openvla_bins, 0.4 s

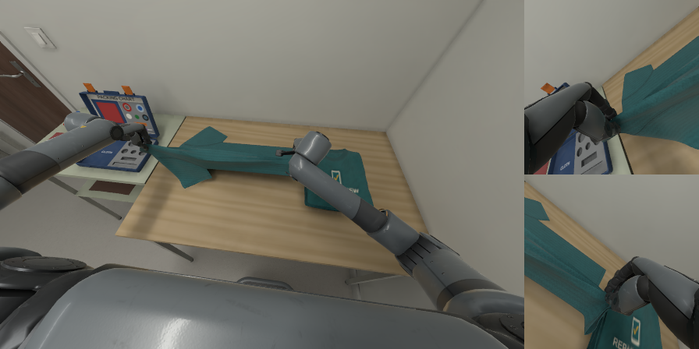R 133 -57 681, 0 54 84, 13 -84 53, 0, tips 18 45 120, 24 58 125, 6 56 125, -13 51 121. L -479 -124 729, 1 53 85, -13 84 -53, 2, tips 16 -34 124, 24 -52 125, 6 -52 125, -13 -48 122. Base. Head 7 54. Camera 1520, 0 -58 -81

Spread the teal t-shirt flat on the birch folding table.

130 102 113 133 129 127 0 128 128 128 128 128 128 128 128 128 128 128 128 130 103 113 131 129 127 0 128 128 128 128 128 128 128 128 128 128 128 128 128 128 128 128 128
